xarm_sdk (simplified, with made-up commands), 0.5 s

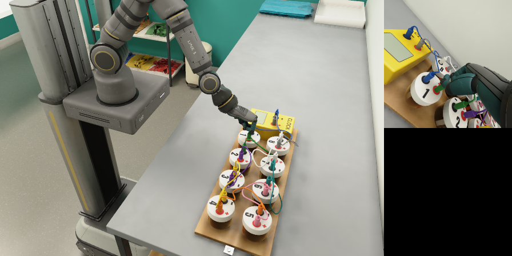R 535 13 100, 14 0 -99, 99 0 14, 0, tips 29 55 86, 17 35 54, 4 33 54. Base. Camera 659 -735 730, -30 71 -63, 92 38 -1
arm.set_servo_cartesian([534.9, 13.0, 100.4, 172.1, 0.0, 90.2])
arm.set_gripper_position(0)
arm.move_thumb(28.8, 54.6, 85.9)
arm.move_index(16.9, 34.8, 53.8)
arm.move_middle(4.0, 33.2, 54.2)
base.move(0.0, 0.0, 0.0)

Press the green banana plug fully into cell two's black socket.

arm.set_servo_cartesian([534.9, -45.3, 103.2, 172.1, 0.0, 90.1])
arm.move_thumb(28.9, 55.2, 85.6)
arm.move_index(17.9, 34.8, 53.8)
arm.move_middle(4.6, 33.5, 54.1)
